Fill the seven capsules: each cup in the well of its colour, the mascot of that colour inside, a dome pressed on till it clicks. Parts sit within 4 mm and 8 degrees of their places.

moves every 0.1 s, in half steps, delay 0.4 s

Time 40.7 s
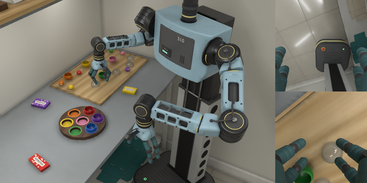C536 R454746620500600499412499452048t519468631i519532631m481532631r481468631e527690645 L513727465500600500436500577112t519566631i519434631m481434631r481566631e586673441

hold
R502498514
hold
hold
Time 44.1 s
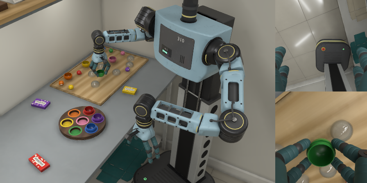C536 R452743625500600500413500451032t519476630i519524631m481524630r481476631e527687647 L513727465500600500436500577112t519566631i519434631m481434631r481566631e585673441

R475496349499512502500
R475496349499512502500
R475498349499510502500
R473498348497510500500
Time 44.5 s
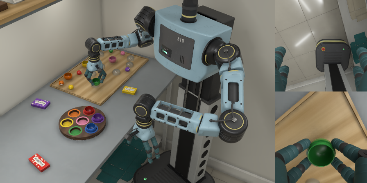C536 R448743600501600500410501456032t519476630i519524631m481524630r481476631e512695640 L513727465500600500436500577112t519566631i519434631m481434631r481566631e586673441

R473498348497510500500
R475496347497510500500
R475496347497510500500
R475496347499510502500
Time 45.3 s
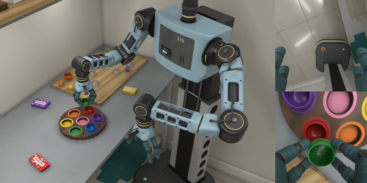C536 R440743556501600501406501467032t519476630i519524631m481524630r481476631e489704615 L513727465500600500436500577112t519566631i519434631m481434631r481566631e586673441

R484496385497510500500
R488498410499510502500
R493498441499508502500
hold
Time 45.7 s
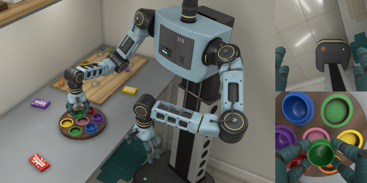C536 R436742533501600501404501472032t519476630i519524631m481524630r481476631e481704594 L513727465500600500436500577112t519566631i519434631m481434631r481566631e586673441

R499498487
hold
R501500498497500500500
hold
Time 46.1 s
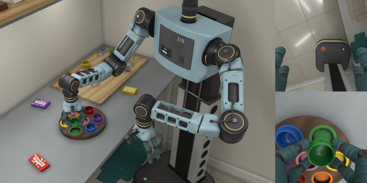C536 R434742518500600501403501478032t519476630i519524631m481524630r481476631e478700579 L513727465500600500436500577112t519566631i519434631m481434631r481566631e586673441

R502500501
hold
R502508501
R502522501
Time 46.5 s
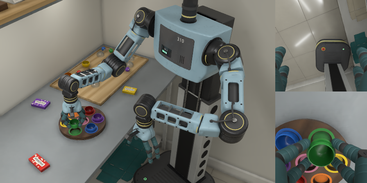C536 R434742518500600500402500478032t519476630i519524631m481524630r481476631e478700579 L513727465500600500436500577112t519566631i519434631m481434631r481566631e586673441

R502536501
R502544501
R502542501
R502534501
R502522501
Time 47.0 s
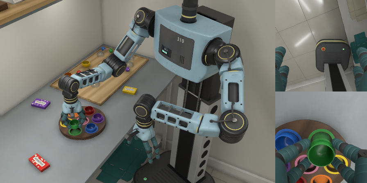C536 R434743518500600500402500478032t519476630i519524631m481524630r481476631e479700579 L513727465500600500436500577112t519566631i519434631m481434631r481566631e586673441

R502512501
hold
hold
Rt500502500i500494498m500495499r500505499
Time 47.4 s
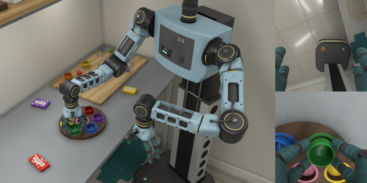C536 R434750518500600500402500478032t519476630i519524631m481524630r481476631e480701579 L513727465500600500436500577112t519566631i519434631m481434631r481566631e586673441

Ri500495498m500496499r500504499
hold
Rt500501500i500498500m500498500r500502500
Ri500500501m500499500r500501500
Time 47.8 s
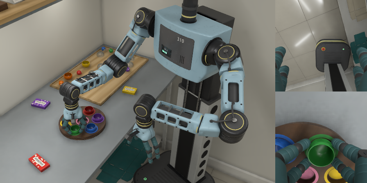C536 R434752517500600500402500478032t519476630i519524631m481524630r481476631e480701579 L513727465500600500436500577112t519566631i519434631m481434631r481566631e586673441

Rt500498500i500502501m500502500r500498500
Rt500496500i500504500m500504500r500496500
Rt500494500i500507500m500506500r500494500
Rt500495500m500506500r500494500
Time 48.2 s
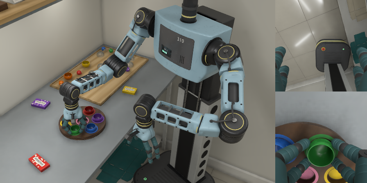C536 R434752518500600500402500478034t519475631i519525631m481525631r481475631e480701579 L513727465500600500436500577112t519566631i519434631m481434631r481566631e586673441

Rm500504500r500496500
Ri500502500r500498500
R502490501
R502472501
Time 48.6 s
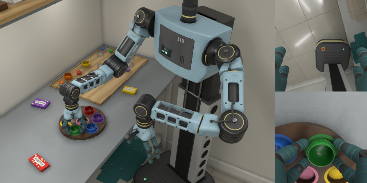C536 R434752517500600500402500478041t519471631i519528631m481528631r481472631e480701579 L513727465500600500436500577112t519566631i519434631m481434631r481566631e586673441

R499464509
R497466522
R490478545500498500500
R483488572
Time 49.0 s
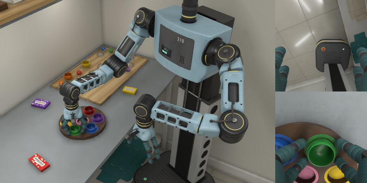C536 R434750517500600500402500478047t519468631i519532631m481532631r481468631e480701579 L513727465500600500436500577112t519566631i519434631m481434631r481566631e586673441

R475494600
R470498621500498500500
R468498637
R465500645502496501500
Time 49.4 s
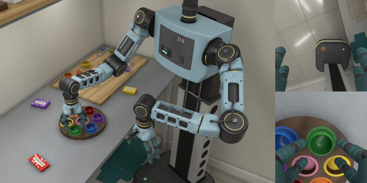C536 R433746521500600499403500478047t519468631i519532631m481532631r481468631e479701581 L513727465500600500436500577112t519566631i519434631m481434631r481566631e586673441

R465498649
R463500648
R464498646501498498500
R464498646501498498500
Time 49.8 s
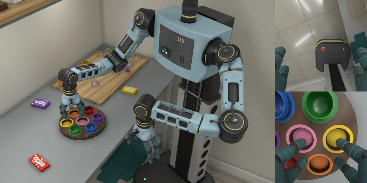C536 R428746539500600499403500477048t519468631i519532631m481532631r481468631e479703593 L513727465500600500436500577112t519566631i519434631m481434631r481566631e586673441

R466498648501496498500
R466498648
R464498646502496501500
R464498646
